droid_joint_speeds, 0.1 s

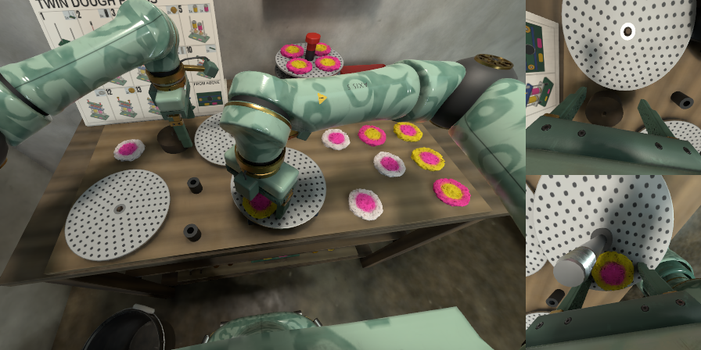R joints 99 19 -86 121 -133 116 107, 391 -27 67, 0 0 -100, -70 -71 0, 84. L joints 97 23 -78 78 121 -119 4, 609 129 70, 0 0 -100, -100 -1 0, 92. Torso joints 191. Base. Head -7 56. Camera 206 -9 430, 55 -7 -83, -12 -99 0

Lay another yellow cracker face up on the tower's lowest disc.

[0.26, 0.14, 0.14, -0.10, 0.28, 0.08, -0.43, 0.23, 0.00, -0.01, 0.00, -0.01, 0.00, 0.00, 0.00, 0.17, 0.000, 0.000, 0.000, 0.00, 0.00, 0.00]
